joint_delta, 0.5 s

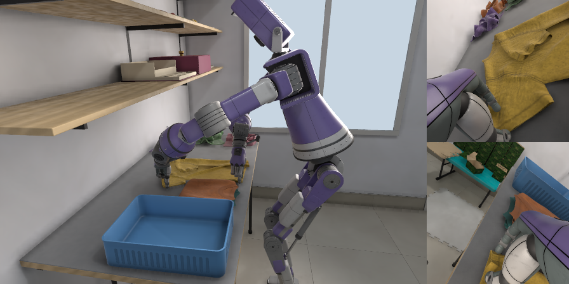R joints 70 26 -101 119 31 -49 16, 231 87 16, 0 1 -100, 6 100 1, 19, tips 15 23 124, 15 71 125, 6 43 74, -10 40 66. L joints 92 42 -103 70 120 -29 -57, 553 174 15, 1 -1 -100, -49 87 -2, 19, tips 15 -23 124, 15 -70 125, 6 -43 74, -10 -40 66. Torso joints 453. Base. Camera 112 1211 569, 20 -93 -32, -98 -20 -3

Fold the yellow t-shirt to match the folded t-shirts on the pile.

R499501499498498503499481t501519496i502481495m500500496r500500496 L500500500500500500500481t501480495i502518495m500500496r500500497 B500500500
